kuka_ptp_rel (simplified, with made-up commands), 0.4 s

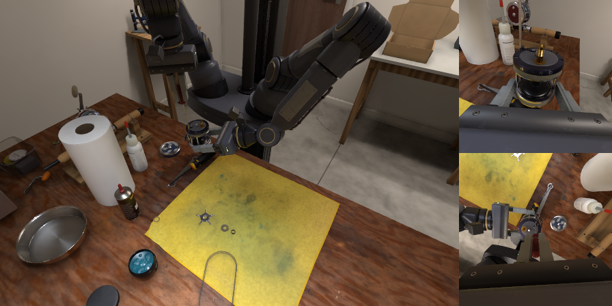R joints -33 41 16 63 -20 89 -165, 451 78 245, -3 8 -100, 56 -83 -8, 11. L joints 42 34 27 125 65 41 27, 412 99 73, 30 -89 -34, -95 -32 0, 69. Torso joints 529. Base. Camera 863 514 594, -60 -41 -69, -56 83 0

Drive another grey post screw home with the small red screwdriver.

R: PTP_REL {A1 0.03, A2 0.03, A3 -0.23, A4 0.61, A5 0.04, A6 -0.65, A7 0.81}
R: GRIP(0.0)
L: GRIP(59.4)
